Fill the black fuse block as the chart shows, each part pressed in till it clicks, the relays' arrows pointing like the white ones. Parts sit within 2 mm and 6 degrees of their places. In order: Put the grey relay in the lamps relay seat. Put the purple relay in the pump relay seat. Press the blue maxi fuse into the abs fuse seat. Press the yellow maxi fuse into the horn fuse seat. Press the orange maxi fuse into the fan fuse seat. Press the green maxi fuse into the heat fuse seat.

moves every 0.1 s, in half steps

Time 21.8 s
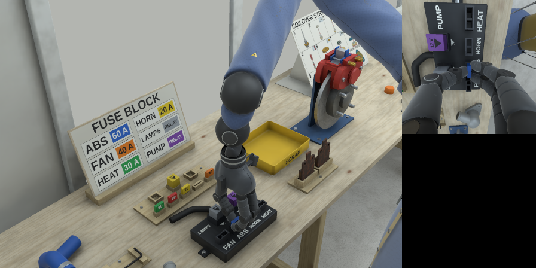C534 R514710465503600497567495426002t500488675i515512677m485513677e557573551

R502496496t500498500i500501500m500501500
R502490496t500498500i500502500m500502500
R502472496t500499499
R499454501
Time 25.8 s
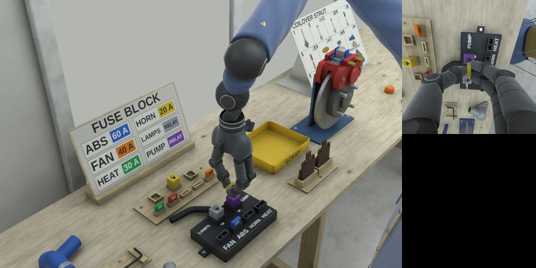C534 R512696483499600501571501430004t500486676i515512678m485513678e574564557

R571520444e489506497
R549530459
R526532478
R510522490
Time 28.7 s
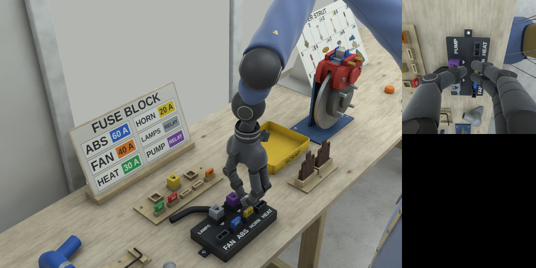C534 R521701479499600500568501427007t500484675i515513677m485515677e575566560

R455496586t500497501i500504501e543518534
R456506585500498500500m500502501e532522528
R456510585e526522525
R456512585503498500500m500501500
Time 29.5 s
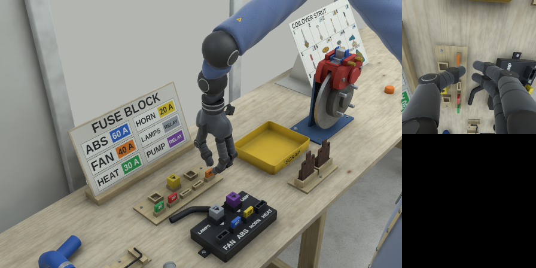C534 R502705517501600499571499429014t500481676i515518678m485517678e586574570

R481516535501498501500e497514506
R490508515e498510504
Re500506503
hold
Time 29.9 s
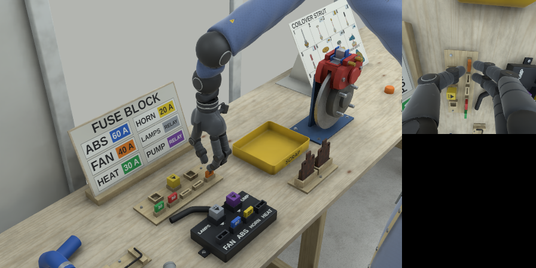C534 R499709525500600499571499430014t500481676i515518678m485517678e585576570

hold
R503512497
R503528497
R502532496
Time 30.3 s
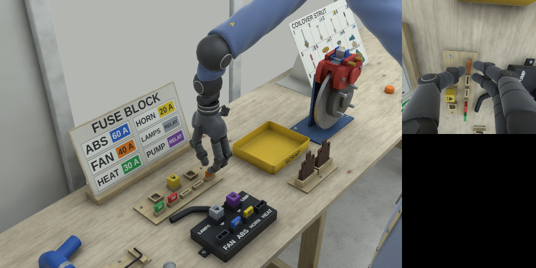C534 R499711524500600500571500430014t500481676i515518678m485517678e585578571

R500524497t500503500i500497500m500496500
R500514497t500504500i500496500m500495500
R500504497i500496500m500495500
R500500497t500504500i500496500m500494500
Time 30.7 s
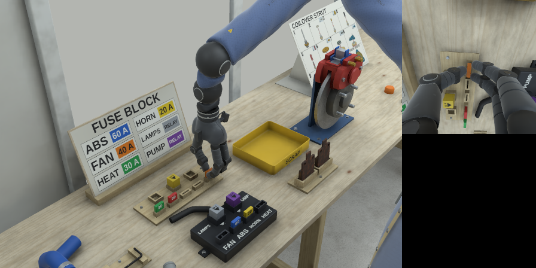C534 R499716524500600500571500430008t500484676i515515678m485514678e583580571

Rt500499500i500496500m500494500
Rt500502499i500499499m500498499
R500494497t500507497i500495498m500495497
R500472497t500513495i500493497m500493496
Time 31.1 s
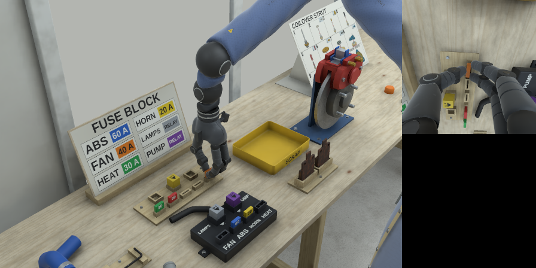C534 R499716524500600500571500430006t500483676i515513678m485511679e583580571

R500448489t500514495i500491497m500491496
R505438459t500513495i500491496e503462483
R511442427i500490496m500490496
R511450404
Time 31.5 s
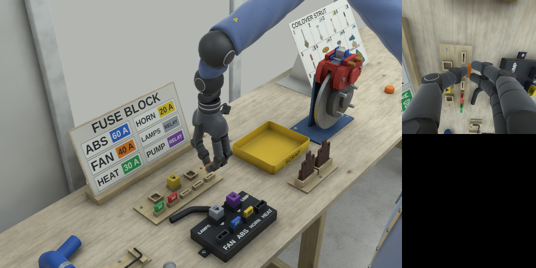C534 R500704516500600500571500430004t500486676i515513678m485511678e584573568

R513464400501500499500
R511472398e460478466
R512478396e457478463
R513482394e453484462
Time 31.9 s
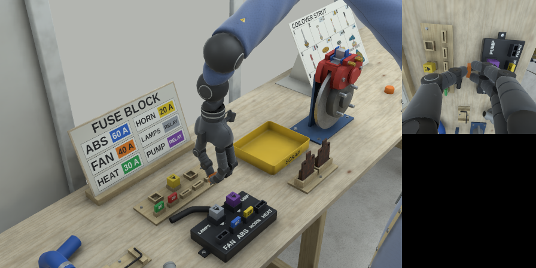C534 R502698494500600501571501430004t500486676i515513678m485511678e575567560

R513486394e452488460
R513492391e446492457
R514500393e442496453
R513510397e439504453
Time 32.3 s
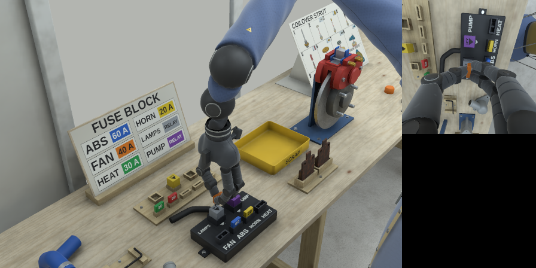C534 R504696472500600501571501430004t500486676i515513678m485511678e562563549

R511520404e438512454
R508528432
R504532463
R503522486
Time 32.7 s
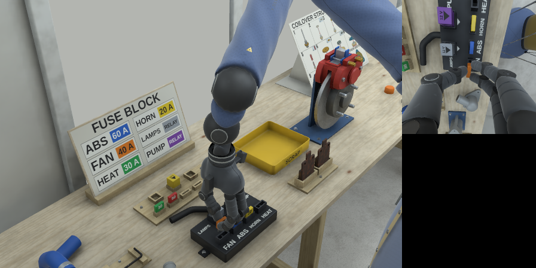C534 R505702457500600501571500430003t500486676i515513678m485511678e550566541

hold
hold
hold
R500502497499494501500t500515493i500487495m500487495
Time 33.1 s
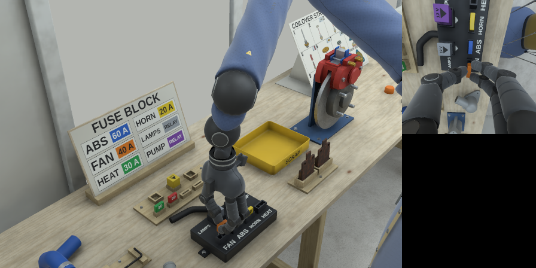C534 R505703456500600500571500430003t500486676i515513678m485511678e550567541

R502508496497490500500t500526486i500478490m500479490
R503514497t500533480i500472486m500473486
R501518499500498500500t500533480
R500518497t500533480m500472485
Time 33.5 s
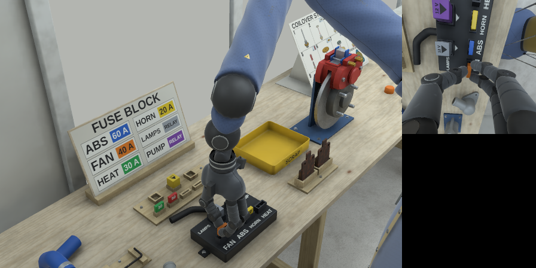C534 R506706456500600499575499433002t500487675i515512677m485511678e549570542

R500516497
R500518497i500472486
R499524499
R500528500e489518500
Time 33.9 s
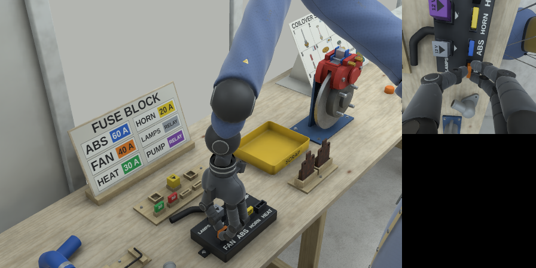C534 R506708456500600499575499434001t500488675i515512677m485511677e548572542

R501534499
R500528497
hold
hold
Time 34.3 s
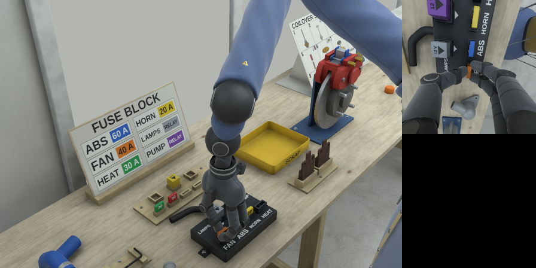C534 R506710456500600499575499434001t500487674i515512677m485511677e547572542

R500512497t500517492i500486494m500486494
R500500497t500500501i500499500m500499500
R500496497t500499500i500501500m500501500
R500490497t500498500i500502500m500502500
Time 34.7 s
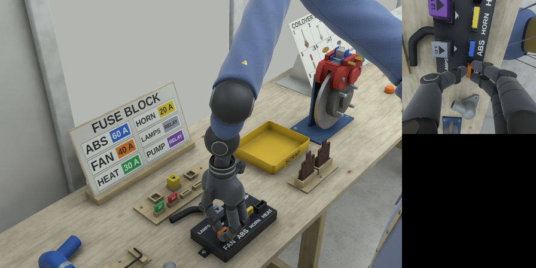C534 R505709456500600499575499434006t500485676i515514677m485513678e548572542

R500466497t500499499
R494442503e528464504
R464454526m500501500e527474508
R429482550500502500500t500499501i500502500m500503500e512500513
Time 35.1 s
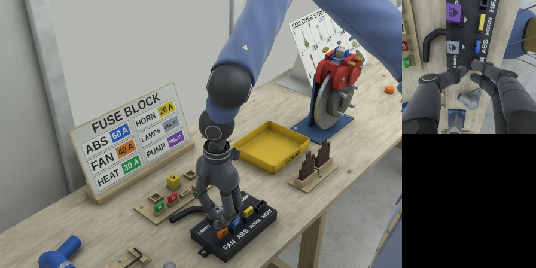C534 R500701461500600499575499433007t500485675i515515677m485514677e552566542

R412502564t500497502i500502501m500504501e502518514
R409508567501504501500i500502501e494520508
R412512564i500502501e489524505
R413514563501504501500t500499500e483522499
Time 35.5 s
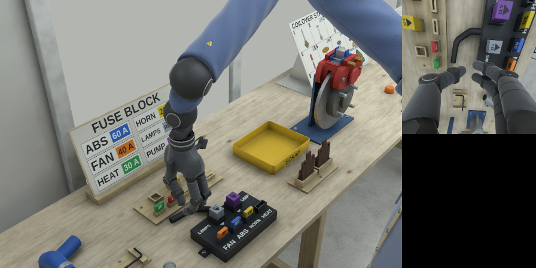C534 R481703476501600499573499432012t500482676i515517678m485517678e551570545

R413516563t500499500
R418516558503502503500
R435518545504502502500
R457516530504504502500
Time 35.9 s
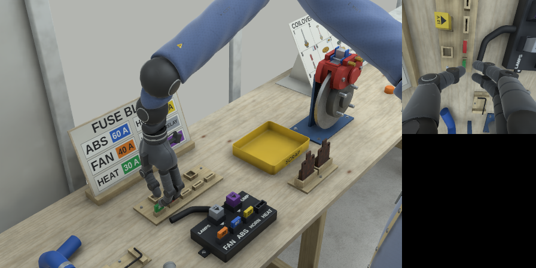C534 R465707488501600500572499430013t500481676i515517678m485517678e547574543

R478508515
hold
hold
hold
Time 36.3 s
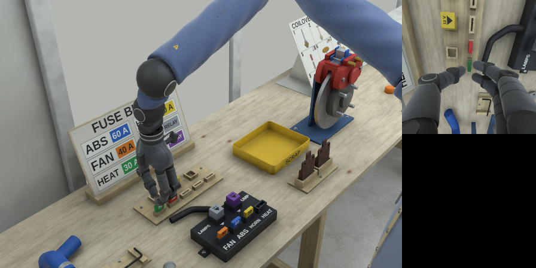C534 R464708489500600500571500430014t500481676i515517678m485517678e546575543

hold
hold
R500500497
hold
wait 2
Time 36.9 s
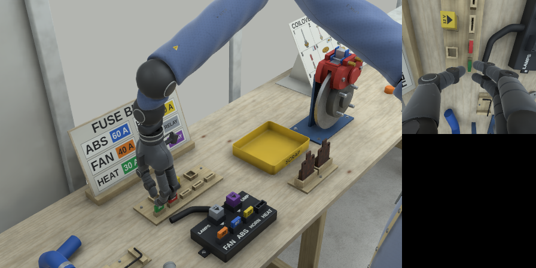C534 R463708489500600500571500430014t500481676i515517678m485517678e546576543

R502514493
R503528492e489518500
R503532494500498500500e490520501
R501526499t500504500i500496500m500496500e491520503
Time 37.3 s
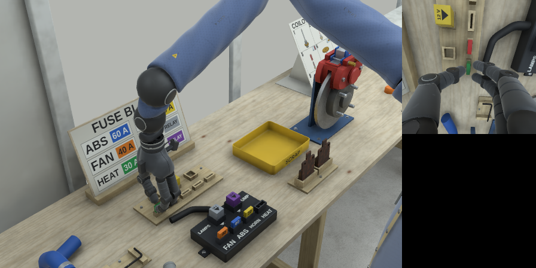C534 R464714488500600500572500430013t500481676i515517678m485517678e544578543

R501516499i500495500m500495500e493514501
R499506499t500505500m500495500
Rt500505500i500495500m500494500
Rt500502499i500499499m500498499
